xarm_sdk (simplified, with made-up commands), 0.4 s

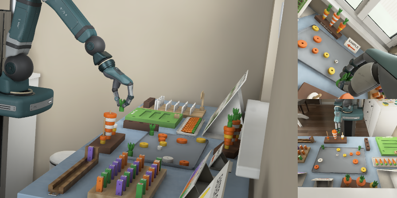R 517 -56 155, 5 -1 -100, 99 -16 5, 7, tips 16 36 124, 24 56 125, 6 59 125. Base. Camera 1016 -1806 515, -22 96 -18, 97 24 10
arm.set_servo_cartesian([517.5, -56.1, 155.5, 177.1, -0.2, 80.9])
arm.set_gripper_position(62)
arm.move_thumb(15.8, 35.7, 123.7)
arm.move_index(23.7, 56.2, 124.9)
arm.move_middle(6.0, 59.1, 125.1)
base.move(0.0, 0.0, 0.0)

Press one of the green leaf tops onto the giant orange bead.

arm.set_servo_cartesian([488.3, -99.7, 171.1, 176.5, 0.2, 75.2])
arm.set_gripper_position(0)
arm.move_thumb(14.8, 46.2, 120.8)
arm.move_index(22.7, 52.1, 123.9)
arm.move_middle(5.6, 51.9, 121.9)
